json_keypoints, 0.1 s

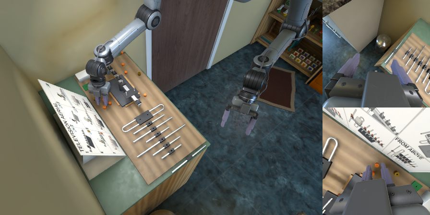R 498 -332 74, 19 8 -98, 37 -93 0, 28. L 372 297 208, 63 11 -76, 17 -98 0, 94. Base. Camera 881 197 967, -48 -24 -84, -50 87 4
{"right": {"points": [475.5, -341.9, 191.2, 489.4, -310.1, 73.8, 507.5, -354.9, 73.8]}, "left": {"points": [295.8, 283.4, 299.3, 381.8, 241.0, 207.4, 362.0, 353.3, 207.8]}, "base": [0.0, 0.0, 0.000]}

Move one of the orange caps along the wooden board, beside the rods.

{"right": {"points": [475.3, -341.4, 190.2, 489.8, -309.9, 72.8, 507.1, -355.0, 72.8]}, "left": {"points": [295.8, 283.4, 299.4, 381.9, 241.0, 207.5, 362.1, 353.3, 207.9]}}
